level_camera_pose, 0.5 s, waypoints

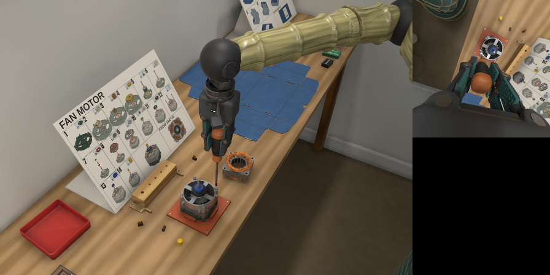R 32 671 717, 0 100 2, -93 -1 38, 27. Camera 921, 0 68 74, 100 0 0
R508668429500600502407499538027

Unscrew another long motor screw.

R508670430499600502402499519000
